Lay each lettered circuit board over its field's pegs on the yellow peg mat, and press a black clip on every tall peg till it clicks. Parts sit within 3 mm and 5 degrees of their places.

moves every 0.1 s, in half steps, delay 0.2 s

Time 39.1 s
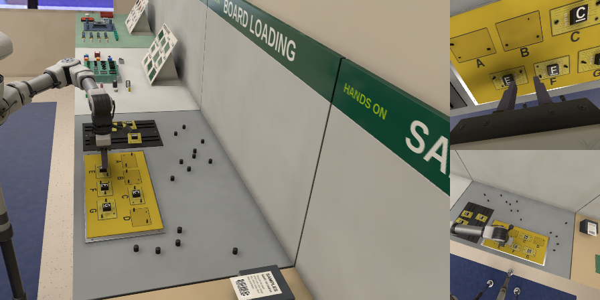C528 R410700580500600500527500404035e359642654

R477490614
R477490614502502499500
R477494614
R477494614500504500500
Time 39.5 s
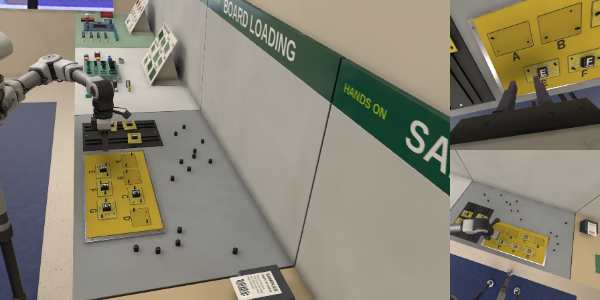C528 R405697603500600500525500403035e337643663

R478496616
R478496616501502502500
R477500614503502501500
R477500614
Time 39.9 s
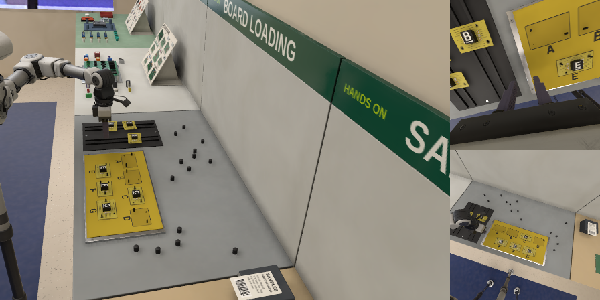C528 R400695626500600499523499403035e319645666

R477502614500502500500
R477504614500504500500e463512497
R477506614e467516498
R478508611
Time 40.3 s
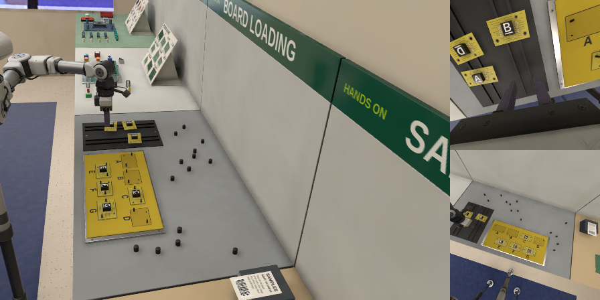C528 R395695650500600500522500402035e307646665

R480510600502502499500
R484512581
R490514557500502500500
R493514537500502500500
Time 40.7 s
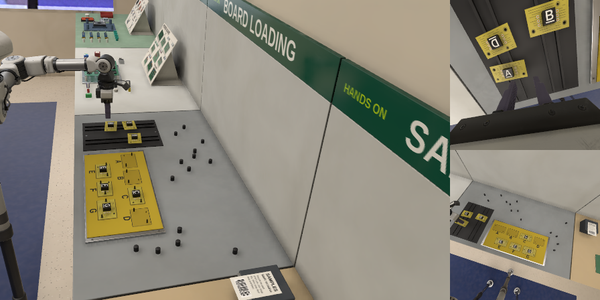C528 R391697672500600499520500402035e302648665

R496508519
hold
hold
hold
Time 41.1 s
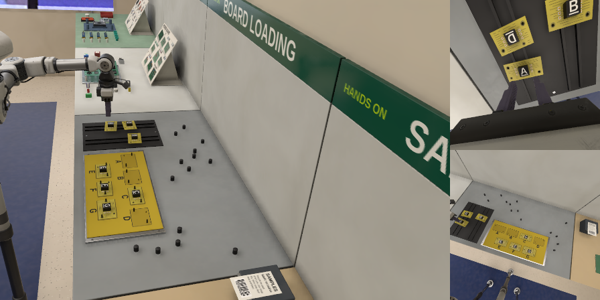C528 R389700681500600499519499402035e301650665

hold
R506508500
R511518500
R511534500
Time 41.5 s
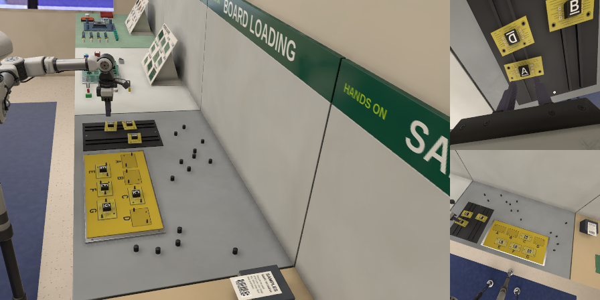C528 R389699681500600500519500402035e301649665

R507546502
R503550501
R503544501500498500500
R500532500
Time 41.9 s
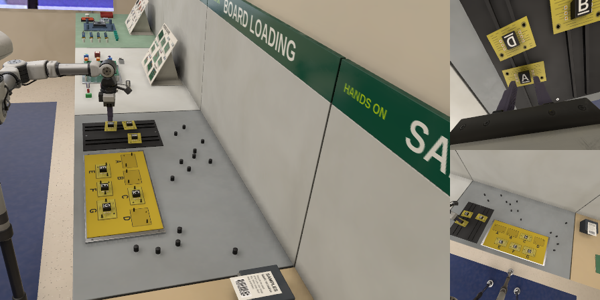C528 R391707681500600499519500402035e302652665

R500520500
R500510500
R500504500
hold
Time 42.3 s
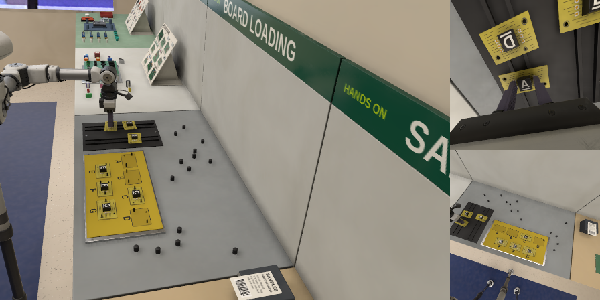C528 R391713681500600499519500402035e302656665

hold
R500500500500500500465
hold
hold
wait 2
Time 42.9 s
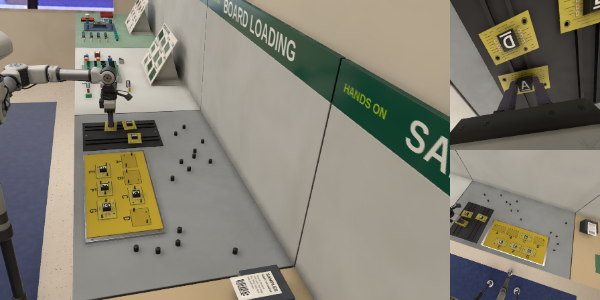C528 R391713681500600500519500402026e302656665

hold
R500490500
R500474500
R507460485
R520456458
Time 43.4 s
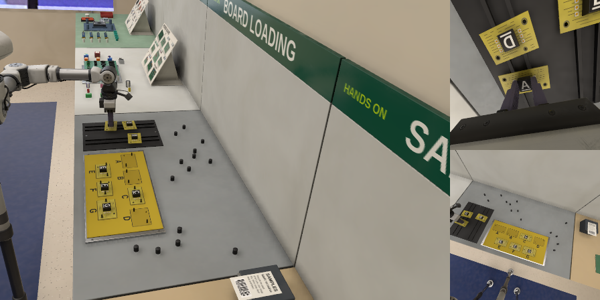C528 R391712681500600500519500402025e302656665

R535462429500498500500
R544472408501496502500
R549480398500496500500e546494504
R552486395500496500500e555496503
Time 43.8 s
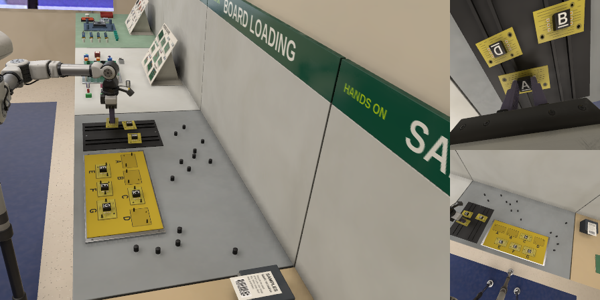C528 R396704671500600500520500402025e305651665

R551492393e560496501
R551494393500496500500e570494499
R551496393500496500500e573498496
R553496392500496500500
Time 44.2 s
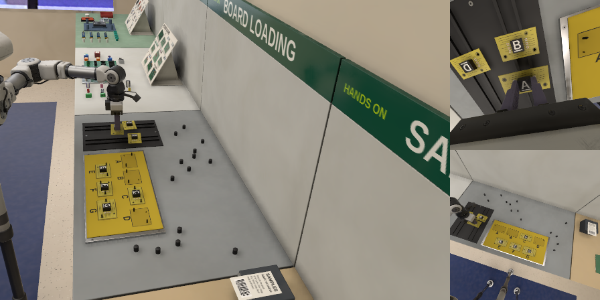C528 R406701650500600500523500403025e316650666

R551504393500496500500
R553504392
R547508399499496498500
R542510413
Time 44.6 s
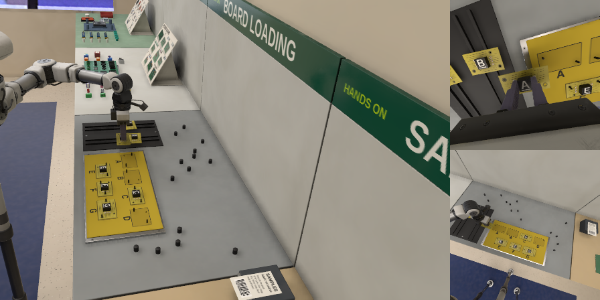C528 R417701628499600501526501403025e333649664

R532512437498496501500
R522514455
R512512474500498500500
R507506489
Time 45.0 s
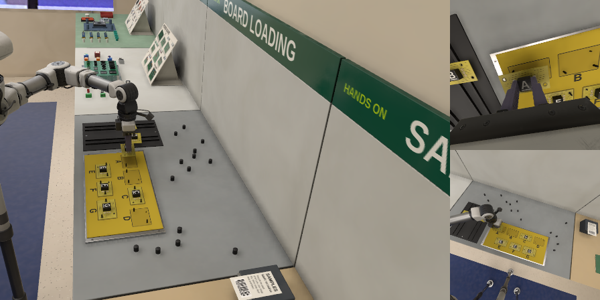C528 R425703612499600500528501404025e348648660

hold
hold
hold
hold
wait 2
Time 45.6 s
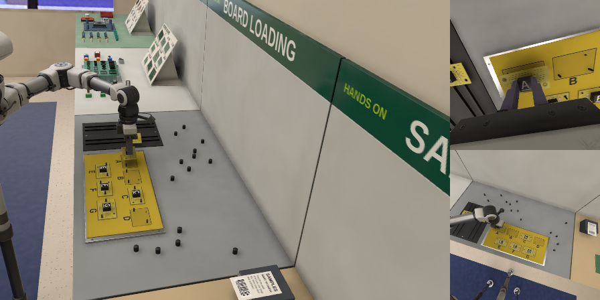C528 R426705609499600500529501404025e351649659

R498514501
R496526501
R496530501
R498524501
R500520500
R500518500
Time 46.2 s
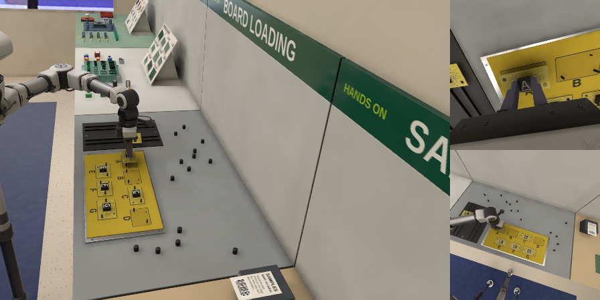C528 R426709609499600500529501404025e351651659

R500516500
R500514500
hold
hold
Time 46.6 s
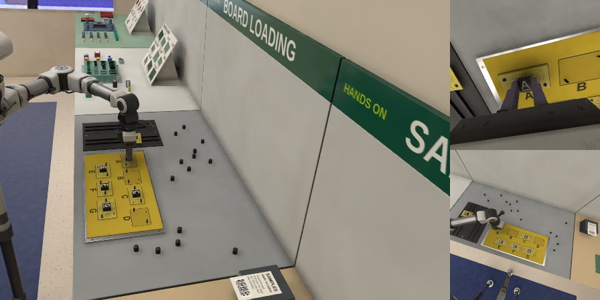C528 R426712609499600500529501404025e351653659

hold
hold
R500502500500500500510
hold
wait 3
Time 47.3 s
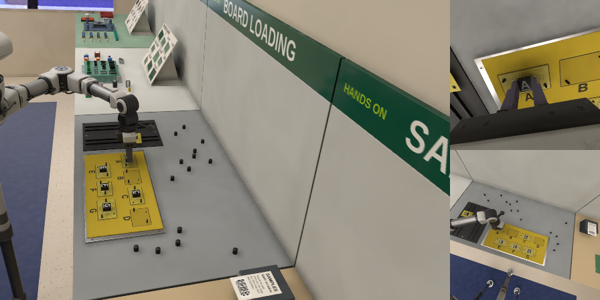C528 R426713609500600500529500404025e350653659

hold
R501490502e500502500
R500474500
R499456509
R497444527
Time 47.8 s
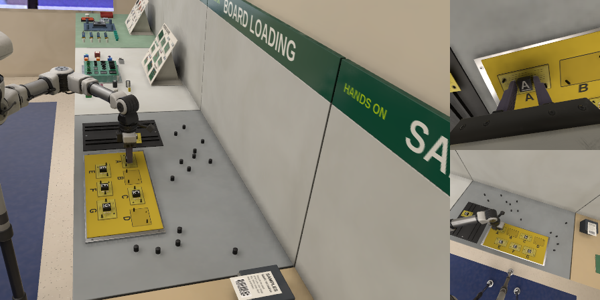C528 R426713610500600500529500404035e350653659

R493444554500502500500
R491452578
R490464598500504500500
R488476603500504500500
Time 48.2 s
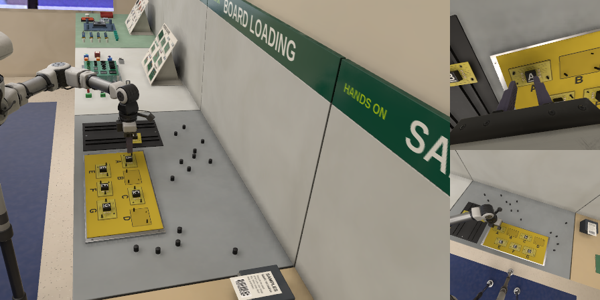C528 R425703615500600500528500404035e347649660

R489486605500504500500
R489494605500504500500
R491500600
R490506587500502500500
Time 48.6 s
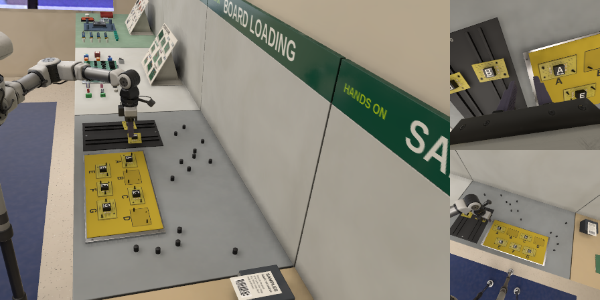C528 R423697635500600500526500403035e337646663

R493510565500502500500
R495512543500504500500
R497510525
R498506511
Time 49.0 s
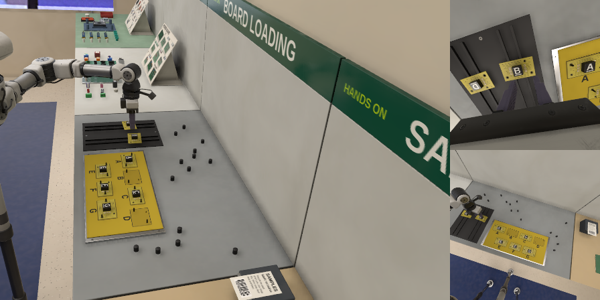C528 R421698653500600499524499403035e332647664

hold
hold
hold
hold
R506508500e506510500
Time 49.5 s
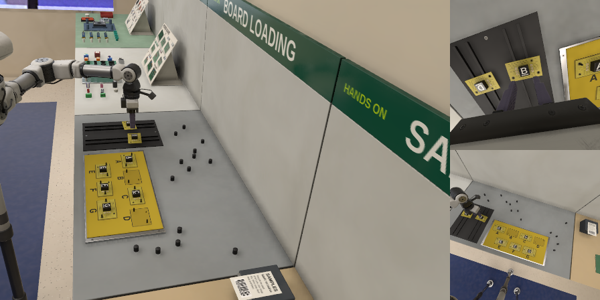C528 R420699656500600499523500403035e331648665

R511518500e508514499
R511534502e508520499
R507548502e504526500
R503550501
R500544500
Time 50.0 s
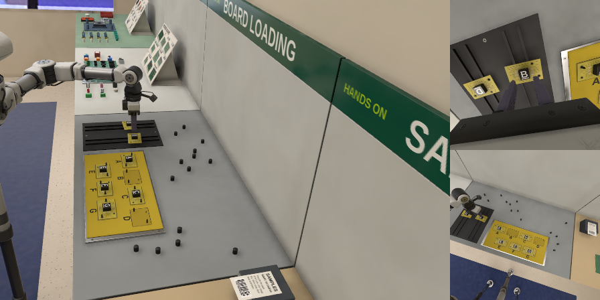C528 R422703656500600500523500403035e332650664

R500532500
R500520500
R500510500
hold
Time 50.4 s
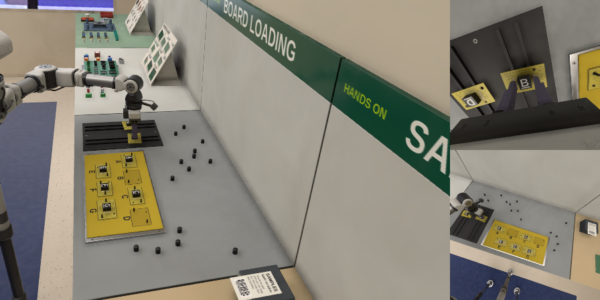C528 R422712657500600499522500403035e332655664

hold
hold
R500500500500500500465
hold
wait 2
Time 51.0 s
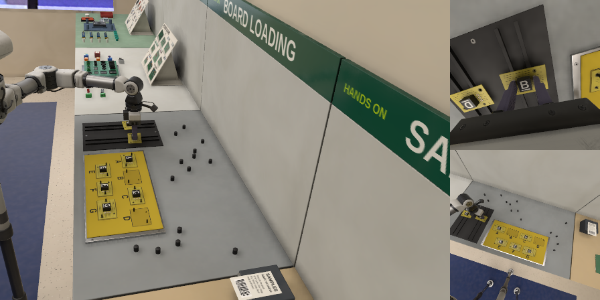C528 R422713656500600500522500403035e332655664

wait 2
R500492500
R500474500
R502460484
R507456457500498500500
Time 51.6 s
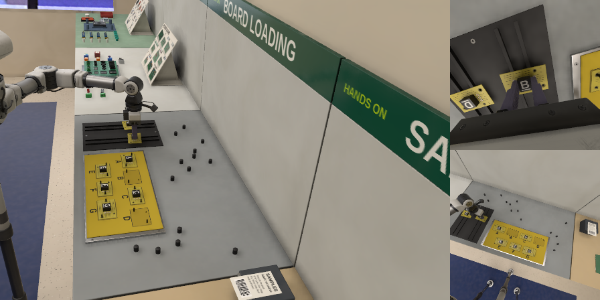C528 R422713656500600499522500403025e332655664

R513460427
R515470404500498500500
R516480391500498500500
R517486387500498500500
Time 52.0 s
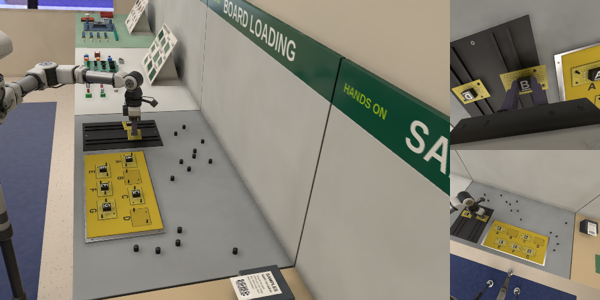C528 R424705649500600500523500403025e335651664

R519490386500498500500
R519494388500498500500
R519496388500496500500e562504477
R517498387e568504470
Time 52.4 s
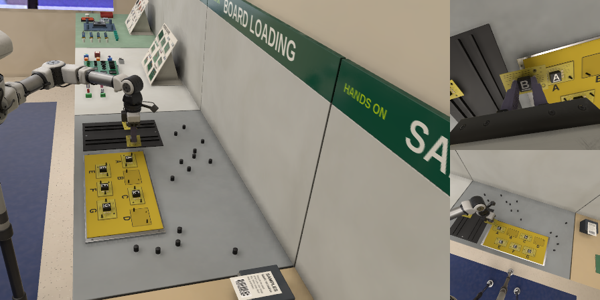C528 R427701626500600500525500403025e344648661

R517502387
R517504387500498500500
R518506395
R515510409500498500500
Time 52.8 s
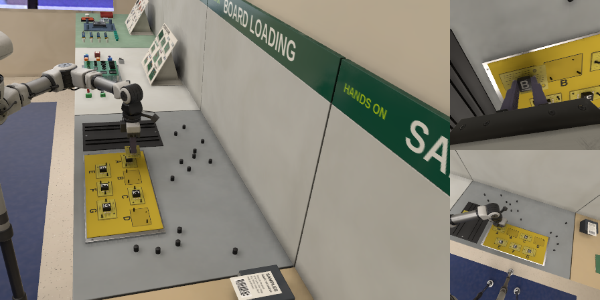C528 R431701603500600501527501404025e358648655

R512514429
R507514452499498498500
R505510473
hold
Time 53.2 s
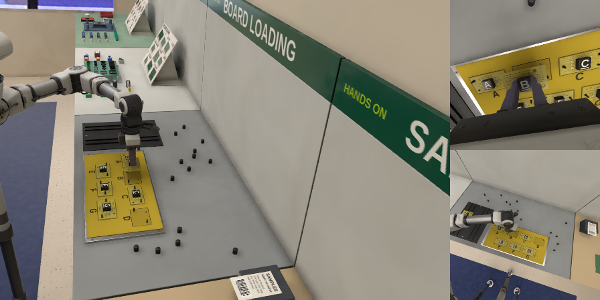C528 R434703584500600501528501404025e370648647

R499502498
hold
hold
hold
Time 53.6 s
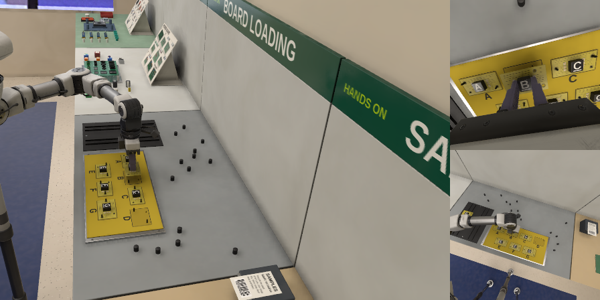C528 R434704581501600501529501404025e372649646

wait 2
R501514502498500501500
R501528502497500503500
R501532502
R500524500
R500520500
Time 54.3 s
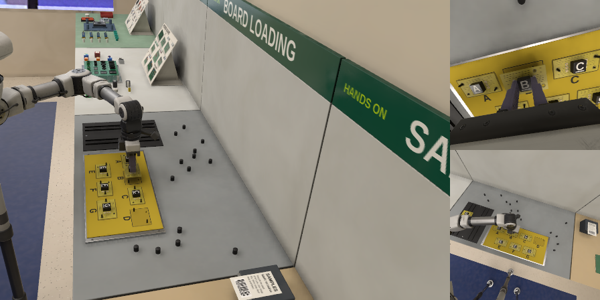C528 R434707581500600500529500404025e372650646

R500518500
R500516500
R500514500
hold
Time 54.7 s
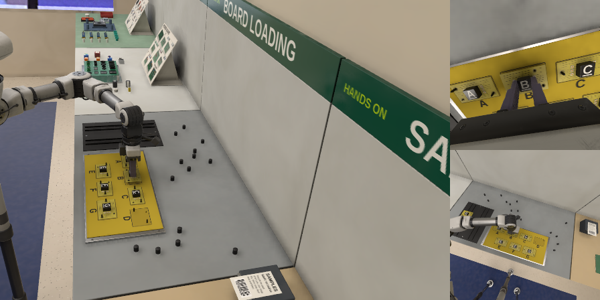C528 R434712581499600499529500404025e372653646

hold
hold
R500502500500500500510
hold
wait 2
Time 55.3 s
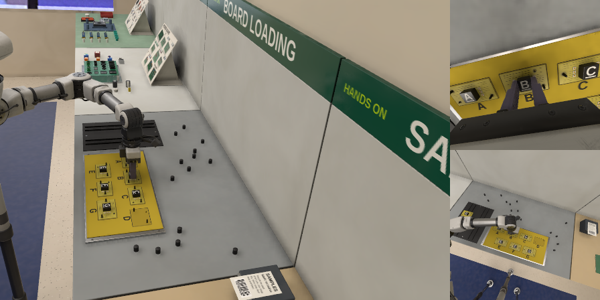C528 R434713581499600499529499404025e372653646

hold
hold
R500490500
R500474500
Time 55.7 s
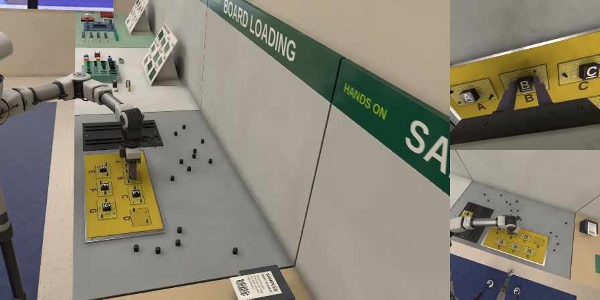C528 R434714581499600499529499404035e372653646

R497458514
R491448538
R486450565500498500500
R480458587e440488540
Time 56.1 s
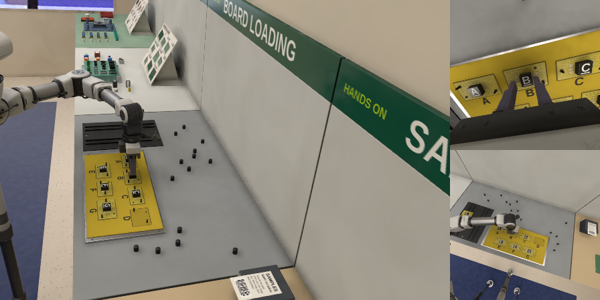C528 R434708583499600499529500404035e371651647

R476468601
R474476606500498500500
R475482608
R475484608
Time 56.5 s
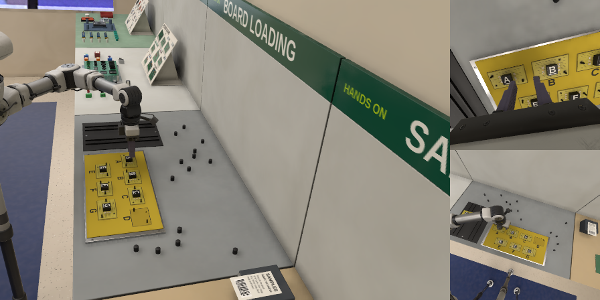C528 R430700601500600499529499404035e360648654

R474488611
R474490611501498502500
R473494609
R475494608500498500500
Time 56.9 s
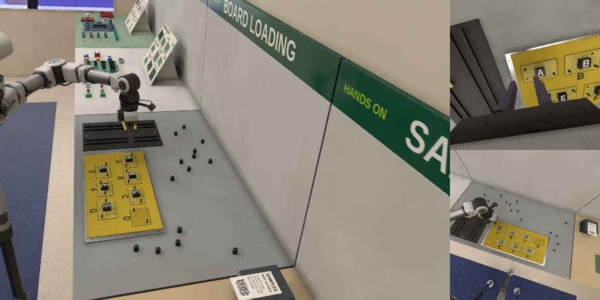C528 R424697623500600499530499405035e345647661

R475496610502498499500
R474498611e450510510
R474500611e458508507
R473502609500498500500
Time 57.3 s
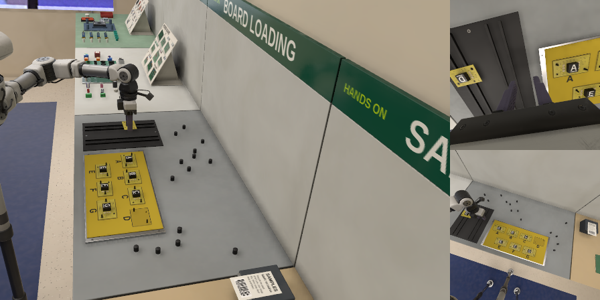C528 R419695645499600499532500405035e333646664

R475504608
R475506608
R477508603502498499500
R478510590
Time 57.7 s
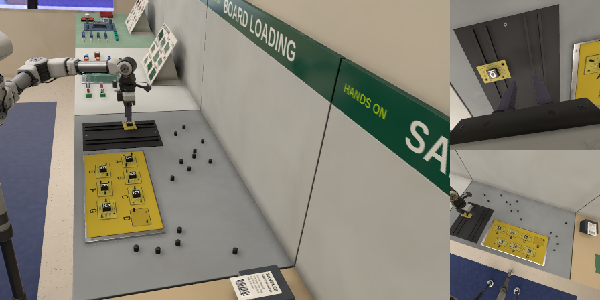C528 R413696668500600499532499405035e325648665

R483514568501498502500
R489514545501498502500
R495510526
hold
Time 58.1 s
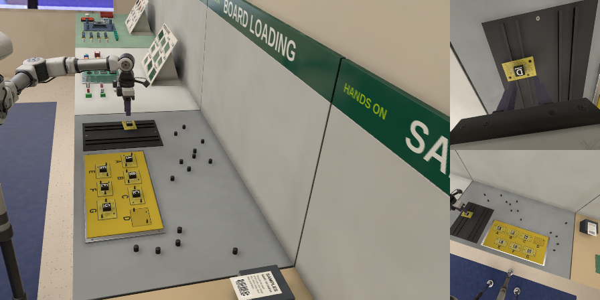C528 R409698685499600499534500406035e322649666

R499502503
hold
hold
hold
